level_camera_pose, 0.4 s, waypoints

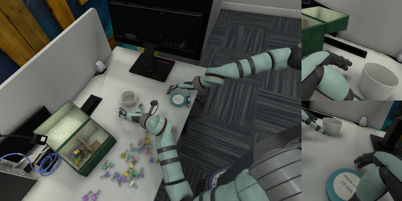R 58 665 447, -37 87 -33, -75 -7 65, 81, tips 14 -18 99, 18 96 100, 3 98 102. L -160 645 402, -23 47 85, 97 4 24, 81, tips 13 10 103, 18 -89 104, 3 -89 105. Camera 676, -9 83 56, 99 11 0
R515666362463587467425493565081t500500500i500500500m500500500 L460661350477547585597504524081t500500500i500500500m500500500

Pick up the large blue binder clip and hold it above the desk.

R516656363461584463425494565081t499502502i500497502m500496501 L473659337459551576588502547081i500499500
